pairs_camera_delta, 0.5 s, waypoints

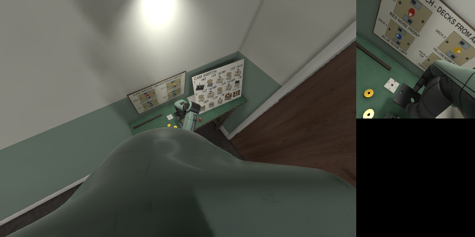R 8 -47 973, -1 44 90, -50 -78 37, 20, tips 20 29 149, 20 82 150, 8 54 76, -13 52 68. Camera 965, 0 -45 -89

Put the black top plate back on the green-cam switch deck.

position x=+19 y=-5 z=-2 rotation rx=-0.1 ry=+0.3 rz=-0.1 grip=-15 thumb thumb_x=+1 thumb_y=+8 thumb_z=-1 index index_x=+1 index_y=-8 index_z=-2 middle middle_x=+0 middle_y=-1 middle_z=+1 ring ring_x=+0 ring_y=+0 ring_z=+0
